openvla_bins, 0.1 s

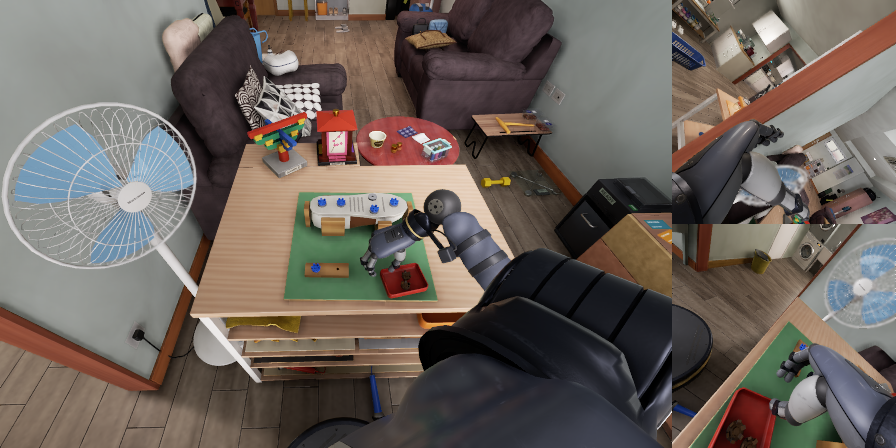R 117 113 712, 0 66 75, -99 8 -7, 32, tips 15 23 125, 23 70 126, 6 70 125, -10 40 66, -21 39 60. L -581 119 128, 36 -78 51, 93 25 -26, 96, tips 15 12 123, 21 -106 124, 4 -106 125, -13 -107 122, -28 -104 102. Base. Head -37 49. Camera 1467, 0 -66 -75

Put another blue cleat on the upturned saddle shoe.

110 125 131 129 127 127 85 128 128 128 128 128 128 128 128 128 128 128 128 128 128 128 128 128 128 128 128 128 255 128 128 128 128 128 128 128 128 128 128 128 128 128 128 128 128 128 128 128 128
